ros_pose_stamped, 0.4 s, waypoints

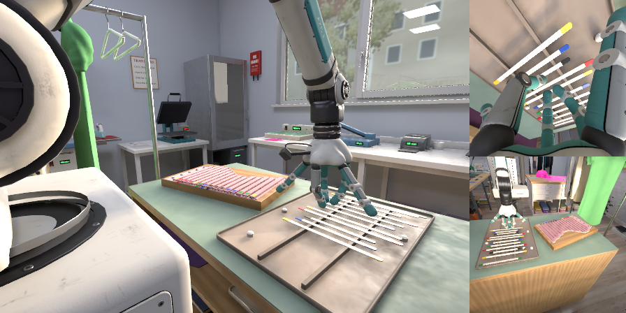R 600 29 77, 0 -6 -100, 100 1 0, 17, tips 0 -17 147, 112 -36 130, 10 14 147, -10 13 147, -111 -36 131. Base. Camera 100 -234 299, 62 75 -21, 77 -64 -2
pose: {position: {x: 0.5999, y: 0.0291, z: 0.0770}, orientation: {x: 0.702, y: 0.711, z: -0.021, w: 0.020}}
gripper: {position: 0.0174}
thumb: {thumb_x: 0.0000, thumb_y: -0.0168, thumb_z: 0.1472}
index: {index_x: 0.1118, index_y: -0.0363, index_z: 0.1302}
middle: {middle_x: 0.0101, middle_y: 0.0137, middle_z: 0.1471}
ring: {ring_x: -0.0099, ring_y: 0.0130, ring_z: 0.1467}
little: {little_x: -0.1112, little_y: -0.0362, little_z: 0.1307}
base: {forward: 0.0000, left: 0.0000, turn_left: 0.000}

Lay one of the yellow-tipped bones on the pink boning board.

pose: {position: {x: 0.5479, y: 0.0032, z: 0.0361}, orientation: {x: 0.705, y: 0.708, z: -0.018, w: 0.018}}
gripper: {position: 0.0181}
thumb: {thumb_x: 0.0000, thumb_y: -0.0169, thumb_z: 0.1472}
index: {index_x: 0.1138, index_y: -0.0369, index_z: 0.1281}
middle: {middle_x: 0.0106, middle_y: 0.0138, middle_z: 0.1472}
ring: {ring_x: -0.0098, ring_y: 0.0133, ring_z: 0.1465}
little: {little_x: -0.1124, little_y: -0.0366, little_z: 0.1297}
base: {forward: -0.0001, left: 0.0002, turn_left: 0.000}
